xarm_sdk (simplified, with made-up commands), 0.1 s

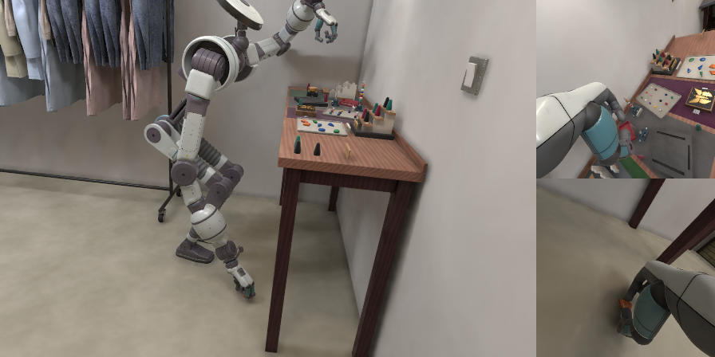R 364 -333 4, 4 1 -100, 84 -54 3, 6, tips 24 38 133, 27 74 135, 9 54 87. L 542 313 1194, 0 0 -100, -91 41 0, 8, tips 24 -38 133, 26 -79 135, 8 -54 93. Camera 674 -1746 1270, -16 91 -39, 97 21 9
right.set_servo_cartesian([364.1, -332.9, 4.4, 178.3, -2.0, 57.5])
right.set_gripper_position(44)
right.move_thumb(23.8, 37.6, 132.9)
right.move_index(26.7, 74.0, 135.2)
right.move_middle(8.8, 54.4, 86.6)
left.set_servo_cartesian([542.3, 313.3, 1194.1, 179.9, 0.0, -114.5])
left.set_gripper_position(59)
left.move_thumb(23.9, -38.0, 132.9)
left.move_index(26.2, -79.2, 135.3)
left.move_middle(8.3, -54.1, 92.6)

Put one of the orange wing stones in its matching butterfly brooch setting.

right.set_servo_cartesian([364.2, -333.0, 12.4, 178.3, -2.0, 57.6])
right.set_gripper_position(0)
right.move_thumb(24.0, 40.8, 131.8)
right.move_index(27.7, 70.1, 134.1)
right.move_middle(8.8, 54.3, 82.6)
left.set_servo_cartesian([542.4, 313.5, 1194.1, 179.9, 0.0, -114.5])
left.set_gripper_position(61)
left.move_thumb(23.9, -38.5, 132.9)
left.move_index(25.8, -78.8, 135.1)
left.move_middle(8.4, -54.7, 92.5)
